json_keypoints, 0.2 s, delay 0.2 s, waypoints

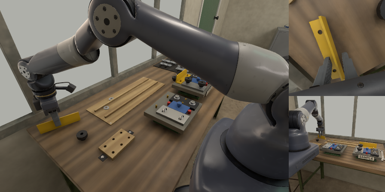R 687 190 31, 0 0 -100, -94 34 0, 24. Base. Camera 157 352 438, 48 -69 -54, -81 -58 2
{"arm": {"points": [686.6, 189.5, 151.1, 707.5, 182.2, 31.1, 666.1, 197.3, 31.0]}, "base": [0.0, 0.0, 0.000]}

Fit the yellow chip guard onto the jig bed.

{"arm": {"points": [686.2, 189.1, 151.0, 695.8, 186.0, 31.1, 677.0, 192.8, 31.0]}, "base": [0.1, 0.0, 0.000]}
